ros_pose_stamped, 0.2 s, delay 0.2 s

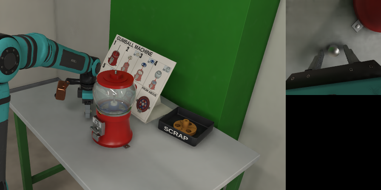R 542 406 19, 0 0 -100, -40 -92 0, 60. Camera 101 -700 776, 48 73 -48, 86 -50 9
pose: {position: {x: 0.5425, y: 0.4062, z: 0.0187}, orientation: {x: 0.979, y: -0.203, z: -0.002, w: 0.001}}
gripper: {position: 0.0604}

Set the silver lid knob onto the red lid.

pose: {position: {x: 0.5418, y: 0.4058, z: 0.0151}, orientation: {x: 0.978, y: -0.208, z: -0.001, w: 0.000}}
gripper: {position: 0.0203}
